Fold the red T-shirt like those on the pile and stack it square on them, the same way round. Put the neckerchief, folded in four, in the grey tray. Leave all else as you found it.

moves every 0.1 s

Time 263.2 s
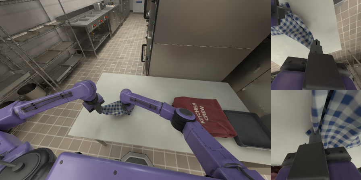C550 R487670335500600500437500578003e558605291 L445632315500600500433500426002e374577270 E508550

hold
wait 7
R500492499500502500500 L500498500500499501500
R501483499500504500500 L500497501500497501500
R502470498500507500500e508489506 L501495502500495501500
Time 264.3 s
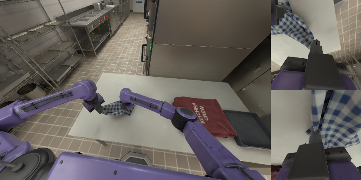C550 R487668334500600500439500579003e559603292 L445631316500600500434500425002e374577271 E508550

R503462497500509500500e510486507 L501493503500493500500
R504458495500511500500e512483507 L501492504500491500500
R505458494500513500500e512480508 L501491506500490500500
R507459492499515500500e515478507 L501491506499489500500
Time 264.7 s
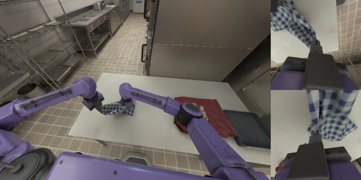C550 R488653333500600501451499587003e563598294 L445628317500600500442500418002e375577272 E508550

R509459491499517500500e515477507 L502490507500488500500
R512459490499517500500e517476506 L503489508500488500500
R514460489499517500500e519475505 L503489509500488500500
R517461488500517500500e521474504 L504488509500488500500
